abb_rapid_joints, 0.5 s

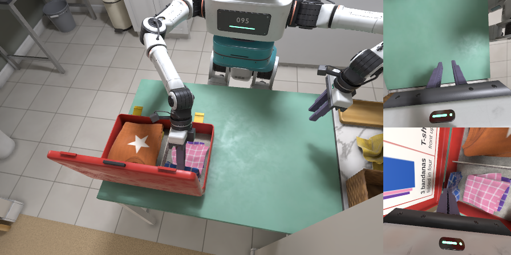R joints 105 11 -111 56 -88 59 -49, 723 -87 139, 53 6 -85, -84 -9 -53, 3. L joints 122 73 -108 109 112 -91 -47, 404 323 162, 2 -20 -98, -99 -12 0, 30. Torso joints 284. Base. Camera 979 109 932, -46 -23 -86, -29 95 -9
T_ROB_R: MoveAbsJ [105.0,11.3,-110.6,55.9,-88.4,58.8,-48.9], vmax, fine, tool0;
T_ROB_R: g_MoveTo 2.5;
T_ROB_L: MoveAbsJ [122.2,72.8,-107.8,108.8,111.7,-91.4,-46.9], vmax, fine, tool0;
T_ROB_L: g_MoveTo 29.7;
Set_torso [283.9];
Set_base [0.0,0.0,0.0];

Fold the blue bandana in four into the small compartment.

T_ROB_R: MoveAbsJ [104.8,11.3,-110.7,55.9,-88.7,58.4,-48.7], vmax, fine, tool0;
T_ROB_R: g_MoveTo 4.1;
Set_base [0.2,-0.1,0.0];
